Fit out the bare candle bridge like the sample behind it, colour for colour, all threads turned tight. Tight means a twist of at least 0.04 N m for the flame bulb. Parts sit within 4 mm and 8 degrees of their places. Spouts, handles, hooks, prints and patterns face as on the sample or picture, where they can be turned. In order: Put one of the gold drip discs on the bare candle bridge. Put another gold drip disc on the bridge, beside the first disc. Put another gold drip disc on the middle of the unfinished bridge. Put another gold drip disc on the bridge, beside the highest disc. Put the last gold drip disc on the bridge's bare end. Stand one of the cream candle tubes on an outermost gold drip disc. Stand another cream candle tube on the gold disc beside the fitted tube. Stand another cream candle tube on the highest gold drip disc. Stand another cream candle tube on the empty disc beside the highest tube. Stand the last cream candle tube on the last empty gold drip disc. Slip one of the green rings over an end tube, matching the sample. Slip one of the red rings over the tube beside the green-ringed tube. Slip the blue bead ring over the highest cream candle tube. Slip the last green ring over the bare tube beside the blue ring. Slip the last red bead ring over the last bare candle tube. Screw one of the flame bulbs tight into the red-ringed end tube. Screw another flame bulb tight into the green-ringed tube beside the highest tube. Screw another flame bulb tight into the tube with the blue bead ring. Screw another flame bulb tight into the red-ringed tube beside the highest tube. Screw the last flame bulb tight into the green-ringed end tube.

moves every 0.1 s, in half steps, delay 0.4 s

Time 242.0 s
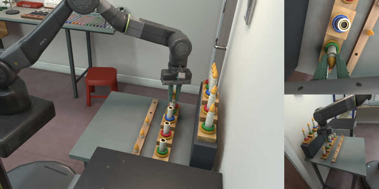C533 R537641458500600500400500497017e452545469

R498502501502610499500
R498502501502612499500
R497502499500612500500
R497502499500610500500
R497502499500610500500
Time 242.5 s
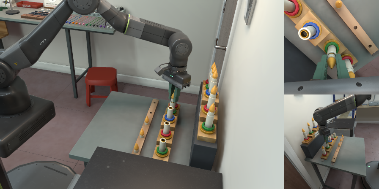C533 R537641458500600500455500589017e453545469

R497502499500612500500
R497502499500612500500
R497502499500610500500
R497502499500610500500
R497502499500612500500
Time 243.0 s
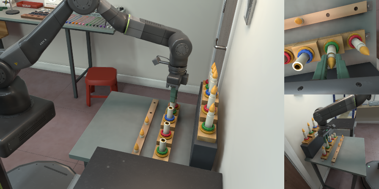C533 R537641458500600500545500589017e453545469

R496502500500612500500
R496502500500612500500
R496502500500610500500
R496502500500610500500
R496502500500612500500
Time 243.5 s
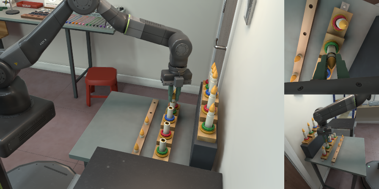C533 R537641458500600500600500496017e453545469

R496502500500604500500
R496502500500564500500
R496502500500524500500
hold
hold
